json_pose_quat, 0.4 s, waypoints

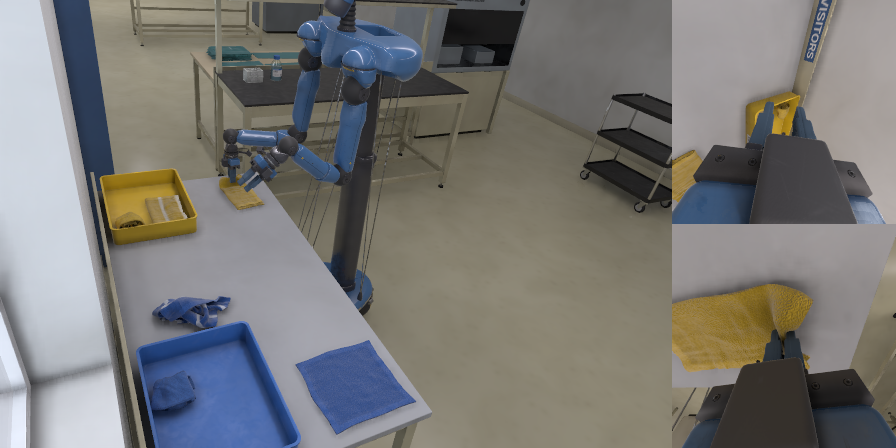R 428 -274 862, 0 6 -100, 11 -99 -6, 8. L 537 257 1128, 76 0 -64, 64 0 76, 30. Base. Camera 1051 1846 2045, -43 -73 -54, -89 44 11
{"right": {"position": [0.428, -0.274, 0.862], "rotation": [0.029, -0.998, -0.054, 0.000], "gripper": 0.008}, "left": {"position": [0.537, 0.257, 1.128], "rotation": [0.300, 0.641, 0.641, 0.296], "gripper": 0.030}, "base": [0.000, 0.000, 0.000]}

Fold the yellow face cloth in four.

{"right": {"position": [0.426, -0.250, 0.896], "rotation": [-0.019, -0.998, -0.054, -0.001], "gripper": 0.006}, "left": {"rotation": [0.300, 0.641, 0.642, 0.295]}}
